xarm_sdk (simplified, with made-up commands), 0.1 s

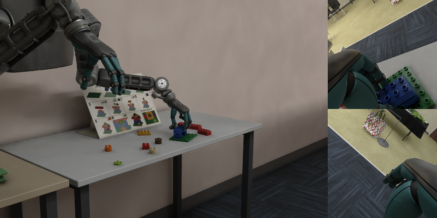R 563 -298 1137, 0 0 -100, 100 0 0, 96, tips 15 -12 123, 21 106 124, 4 106 125, -13 107 122. L 253 657 790, 2 0 -100, -99 -13 -2, 26, tips 15 -27 124, 24 -68 125, 6 -68 125, -10 -43 56. Base. Camera 1265 -1163 1308, -51 84 -20, 86 52 0
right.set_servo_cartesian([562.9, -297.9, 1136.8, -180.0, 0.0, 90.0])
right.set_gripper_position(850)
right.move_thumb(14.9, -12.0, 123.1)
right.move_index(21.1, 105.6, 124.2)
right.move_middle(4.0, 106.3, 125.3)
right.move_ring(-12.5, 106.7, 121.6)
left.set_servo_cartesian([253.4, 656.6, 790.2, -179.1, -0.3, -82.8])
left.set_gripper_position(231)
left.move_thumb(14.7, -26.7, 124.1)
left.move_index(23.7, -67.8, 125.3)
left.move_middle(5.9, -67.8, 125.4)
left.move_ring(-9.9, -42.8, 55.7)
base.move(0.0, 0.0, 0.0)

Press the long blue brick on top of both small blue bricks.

left.set_servo_cartesian([253.5, 656.5, 787.8, -179.1, -0.3, -82.8])
left.set_gripper_position(102)
left.move_thumb(16.3, -48.7, 117.1)
left.move_index(22.5, -56.3, 122.4)
left.move_middle(5.5, -56.3, 121.4)
left.move_ring(-9.8, -42.8, 55.7)
